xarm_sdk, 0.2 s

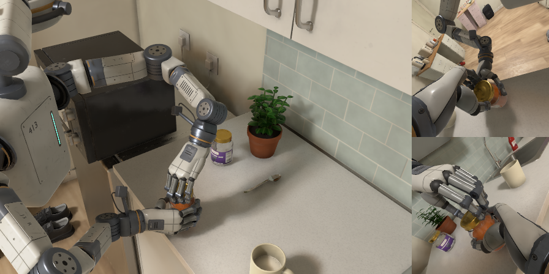R 425 64 71, 30 93 -20, 95 -31 -1, 52, tips 14 14 124, 21 81 125, 4 82 125, -13 86 122, -28 88 109. L 424 47 123, 1 0 -100, 45 89 0, 52, tips 17 -15 124, 21 -83 125, 4 -81 125, -12 -76 122, -27 -78 109. Camera 622 -682 857, -15 79 -60, 98 19 0
right.set_servo_cartesian([425.1, 64.1, 70.6, -177.7, -78.5, 69.9])
right.set_gripper_position(462)
right.move_thumb(14.1, 14.2, 123.8)
right.move_index(20.5, 80.6, 124.8)
right.move_middle(3.5, 82.0, 125.2)
right.move_ring(-12.9, 86.2, 121.6)
right.move_little(-28.3, 87.7, 108.7)
left.set_servo_cartesian([424.5, 47.5, 123.5, 179.8, 0.4, 153.1])
left.set_gripper_position(460)
left.move_thumb(16.8, -15.3, 124.3)
left.move_index(20.6, -83.0, 125.3)
left.move_middle(4.2, -81.4, 125.0)
left.move_ring(-12.3, -75.9, 121.6)
left.move_little(-27.3, -78.1, 109.0)

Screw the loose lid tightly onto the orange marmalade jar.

right.set_servo_cartesian([425.4, 64.2, 70.9, -177.6, -78.2, 69.8])
right.set_gripper_position(331)
right.move_thumb(17.5, 57.2, 110.8)
right.move_index(19.9, 55.8, 120.8)
right.move_middle(4.1, 67.0, 122.1)
right.move_ring(-12.2, 80.5, 121.2)
right.move_little(-27.3, 82.9, 109.7)
left.set_servo_cartesian([422.1, 45.3, 122.3, 180.1, 0.4, 125.8])
left.set_gripper_position(331)
left.move_thumb(18.9, -58.2, 109.3)
left.move_index(20.5, -52.6, 119.0)
left.move_middle(5.1, -69.9, 122.6)
left.move_ring(-12.3, -76.1, 121.6)
left.move_little(-27.2, -78.4, 109.0)
